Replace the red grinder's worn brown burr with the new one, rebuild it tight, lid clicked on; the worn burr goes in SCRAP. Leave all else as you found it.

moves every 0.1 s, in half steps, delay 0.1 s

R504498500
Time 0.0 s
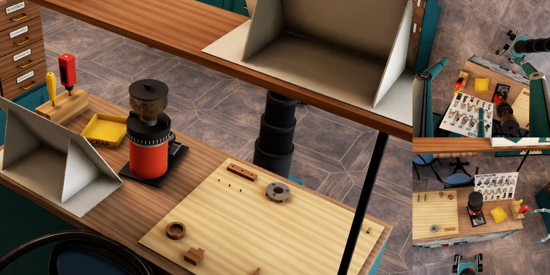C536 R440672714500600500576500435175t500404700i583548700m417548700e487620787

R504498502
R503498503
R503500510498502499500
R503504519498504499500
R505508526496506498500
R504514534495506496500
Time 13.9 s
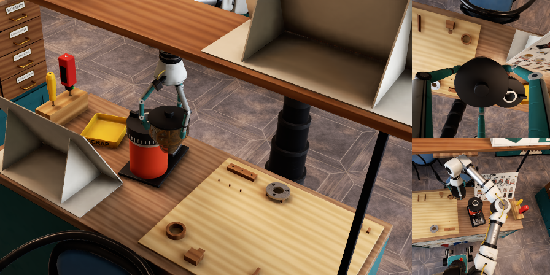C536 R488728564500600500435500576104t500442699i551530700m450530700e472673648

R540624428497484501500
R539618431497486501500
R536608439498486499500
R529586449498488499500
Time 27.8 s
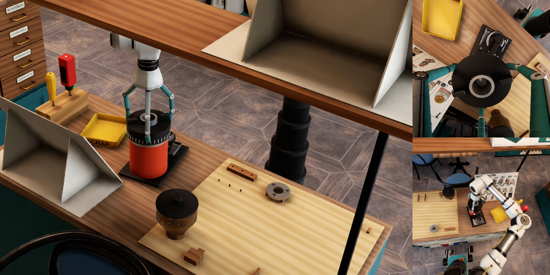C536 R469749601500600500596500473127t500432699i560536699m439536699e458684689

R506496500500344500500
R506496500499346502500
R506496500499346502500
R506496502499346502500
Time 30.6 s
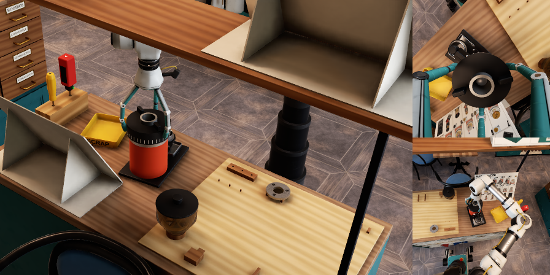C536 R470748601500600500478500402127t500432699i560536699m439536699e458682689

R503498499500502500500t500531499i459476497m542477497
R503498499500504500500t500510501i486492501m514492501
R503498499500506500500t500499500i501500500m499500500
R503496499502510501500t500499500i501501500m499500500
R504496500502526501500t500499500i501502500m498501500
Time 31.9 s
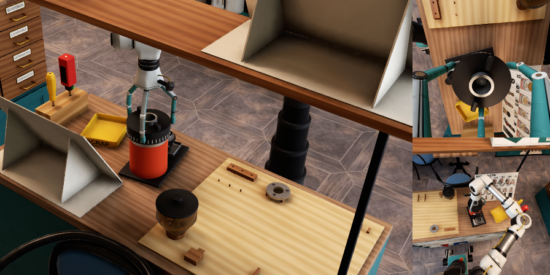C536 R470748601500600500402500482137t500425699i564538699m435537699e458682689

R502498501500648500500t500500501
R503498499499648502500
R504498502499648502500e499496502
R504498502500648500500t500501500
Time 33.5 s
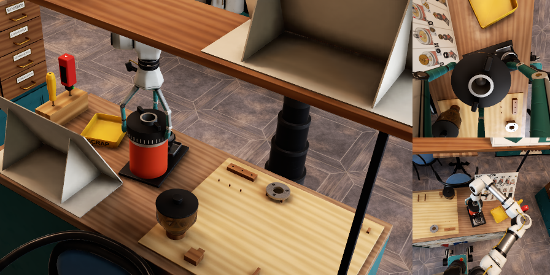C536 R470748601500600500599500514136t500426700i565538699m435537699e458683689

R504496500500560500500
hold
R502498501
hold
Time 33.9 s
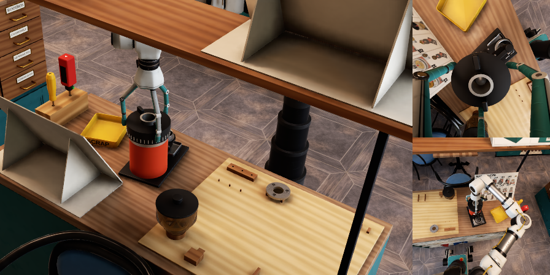C536 R470748601500600500599500488136t500426700i564538699m435537699e458683689

hold
Rt500502500i497498500m503498500
R504498502500498500500t500508500i495497500m508496500
Rt500504500i495497500m505497500
R504498502500496500500t500501500i497498500m502499500
R504496502500496500500t500518501i475485501m525486501
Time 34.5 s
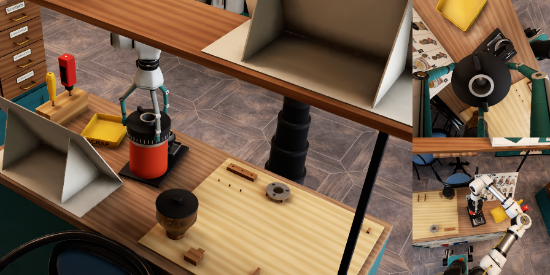C536 R470748601500600500599500489131t500428699i562536699m438536699e458683689

R504496502500490500500t500538499i453472496m548473496
R504496500500472500500t500552495i437463488m565464488
R504498500500448500500i438463488
R504496500499412502500
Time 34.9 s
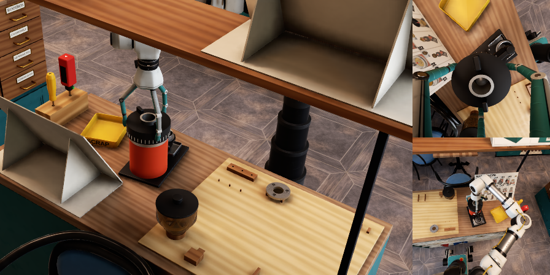C536 R469748601500600500600500501126t500431699i559536699m440535699e458683689

R504496500499382502500t500547496i441463489m561465489
R506496500499360502500t500545496i443464490m559466490
R506496500502350501500t500544497i444465491m557467491e500496500
R506496502499348502500t500543497i445466492m556468492
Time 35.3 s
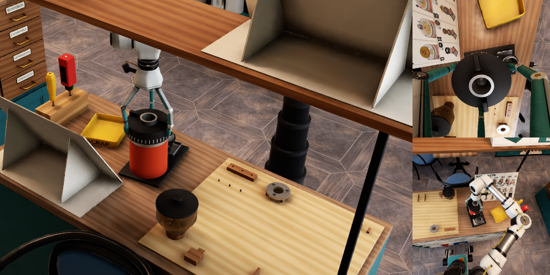C536 R469748601500600500578500562126t500431699i560536699m440535699e458683689

R504496502499348502500i446467492m555469492
R506496502499348502500t500542497
R504496502499346502500
R504496502500346500500
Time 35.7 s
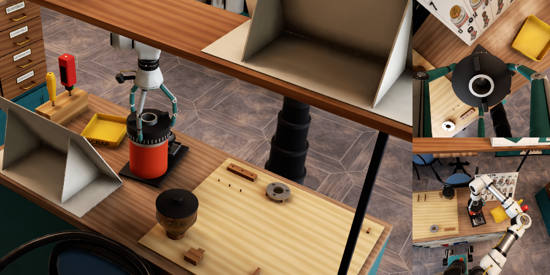C536 R470748601500600500508500600126t500431699i560536699m440535699e458683688

R504496502500346500500i447467492e499498508
R504496502500346500500
R504496502498346499500
R504496502498348499500t500541498i448467493m554469493
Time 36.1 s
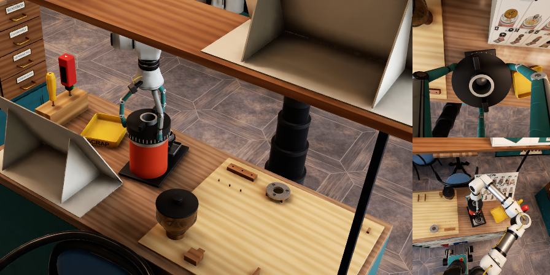C536 R470748601500600501440500580126t500431699i560536699m440535699e458682688

R503496503498348499500
R502496501500348500500e499498508
R502496501500346500500
R502496501500346500500
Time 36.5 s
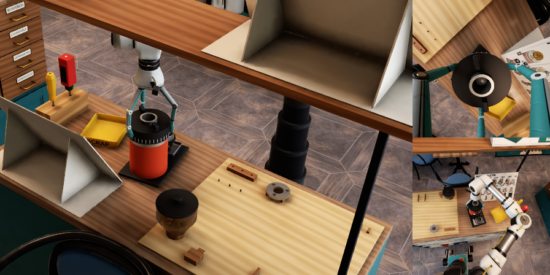C536 R470748601500600500400500501126t500431699i560536699m440535699e458682688

R502496501500346500500
R502496501500346500500i447467492m555469492
R502496501500350500500e500498506
R502496501501364498500
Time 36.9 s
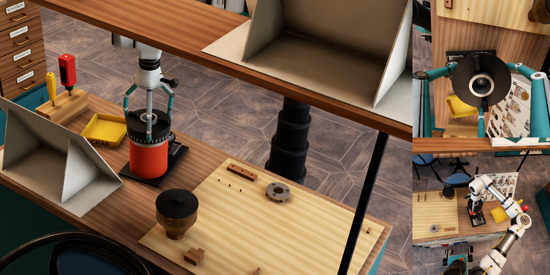C536 R470748601499600500431499427126t500431699i560536699m440535699e458682689

R503496499501384498500
R503496499500422500500
R503496499500456500500
hold
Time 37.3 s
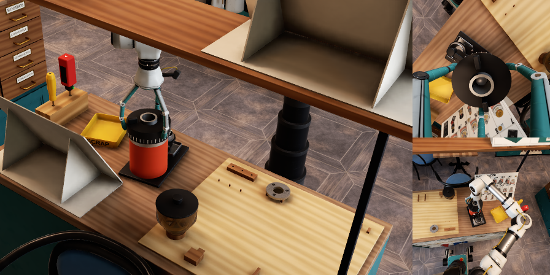C536 R470748601500600500475500403126t500431699i560536699m440535699e458682689

hold
hold
hold
R504498500500502500500t500531499i460475497m541476497
R503498499500504500500t500511501i486492501m514492501
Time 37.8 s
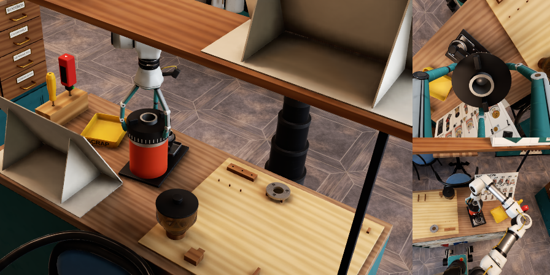C536 R470748601500600500478500403126t500431699i560536699m440535699e458682689

Rt500499500i501500500m499500500
R504496500500510500500t500499500i501501500m499501500
R504496500500526500500t500499500i501501500m498501500
R504496500500550500500t500499500i501502500m498501500
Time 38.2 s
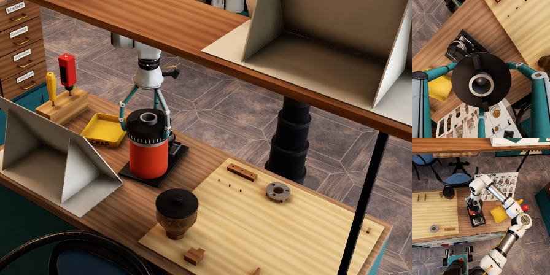C536 R470748601500600499475499403131t500428699i563536699m438537699e458682689

R504498502500584500500t500497500i503502500m497501500
R504498502500614500500i502502500e499498502
R504498502500634500500t500497500i501500500m499500500
R502498501500644500500t500499500
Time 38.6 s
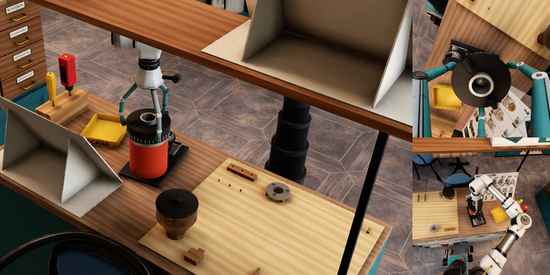C536 R470748601500600500429500430138t500425699i565538699m435538699e458682689

R502496501500648500500
R504498502500648500500t500501500
R504498502500648500500
R504498502500648500500e500502506
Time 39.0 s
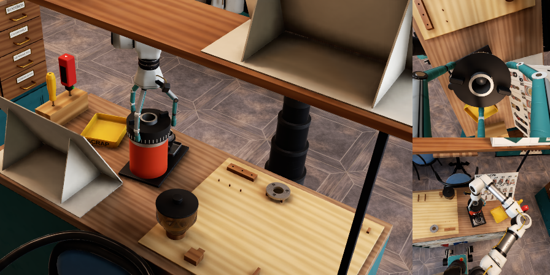C536 R470748601500600500400500501137t500425699i565538699m435538699e458682689

R504498502500648500500
R503496499500648500500
R503498499500648500500
R503498499500648500500
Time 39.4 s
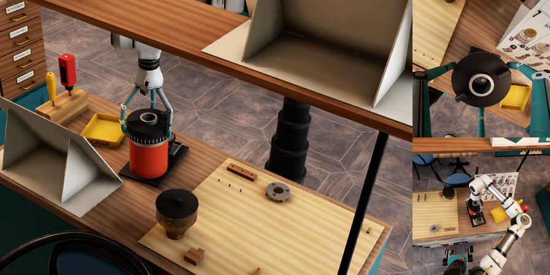C536 R470748601500600500431500572137t500425699i565538699m435538699e458682688

R504498502499650502500e499500508
R504498502499650502500
R504496502499648502500
R504496502500648500500
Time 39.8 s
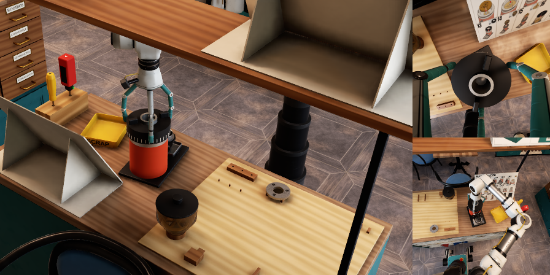C536 R470748601500600500504500600137t500425699i565538699m435538699e458682689

R502496501500648500500
R502498501500648500500e499498502
R502498501500648500500
R504498500500648500500
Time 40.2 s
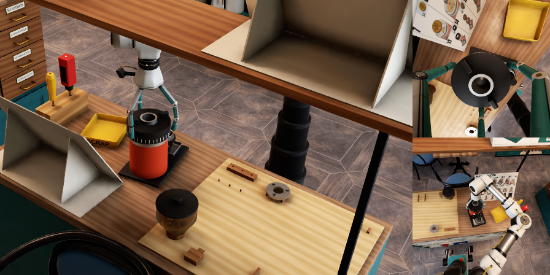C536 R470748601500600500567500574137t500425699i565538699m435538699e458683689

R504496500500648500500
R504496500500642500500
R504498502500604500500
R502498501500562500500
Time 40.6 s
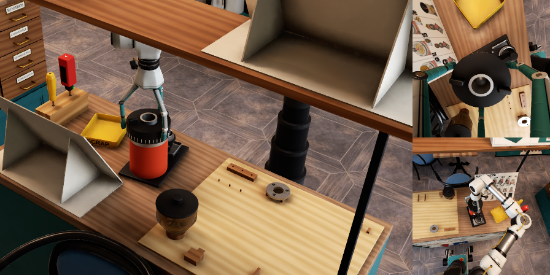C536 R470748601500600500600500499137t500425699i565538699m435538699e458683689

hold
hold
hold
hold
